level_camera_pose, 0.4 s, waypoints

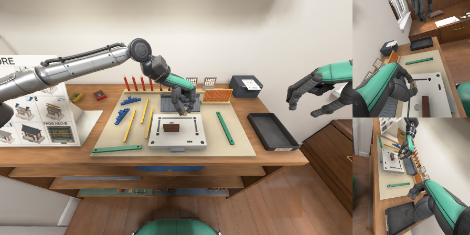R 330 203 223, -1 100 2, -77 -2 64, 31, tips 15 24 124, 24 69 125, 6 70 125, -10 40 66, -21 39 60. L 31 283 298, 11 96 -25, -91 0 -40, 5, tips 15 -32 124, 15 -60 126, 6 -44 68, -10 -41 61, -21 -40 55. Base. Head 0 33. Camera 391, 0 73 68, 100 0 0
R583551306499600502423498564031t500500500i500500500m500500500r500500500l500500500 L508571324511596475409500460005t500500500i500500500m500500500r500500500l500500500 B500500500 E500500

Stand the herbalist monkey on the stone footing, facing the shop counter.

Rt500501500 L500572326499597475400500504000t501493498i501507498l500500501
